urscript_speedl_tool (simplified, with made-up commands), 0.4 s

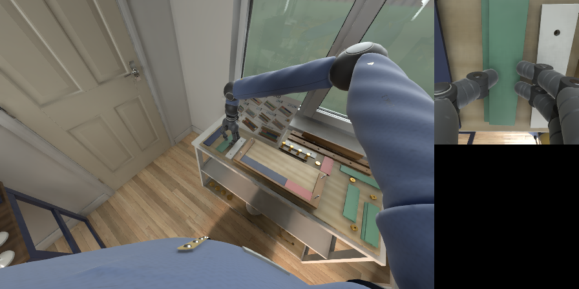R 78 720 650, 0 100 0, 76 0 -65, 22, tips 0 -23 177, 15 22 179, -15 22 179. Base. Camera 1505, 0 76 65, 100 0 0

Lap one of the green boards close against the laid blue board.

speedl(in_tool([0.001, -0.001, -0.018, 0.00, 0.00, 0.00]), a=5)
rq_move(243)
set_thumb([0.000, 0.010, -0.004])
set_index([0.000, -0.009, -0.003])
set_middle([0.000, -0.008, -0.003])
set_base([0.000, 0.000, 0.000])
